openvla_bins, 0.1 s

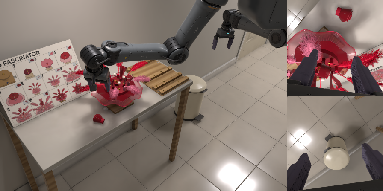R 502 -314 1649, -6 77 63, -97 10 -21, 94. L -189 -40 1118, 1 49 87, -98 -15 9, 61. Base. Camera 1703, 5 -77 -63

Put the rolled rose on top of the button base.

128 128 128 128 128 128 255 123 143 126 136 133 137 165 128 128 128
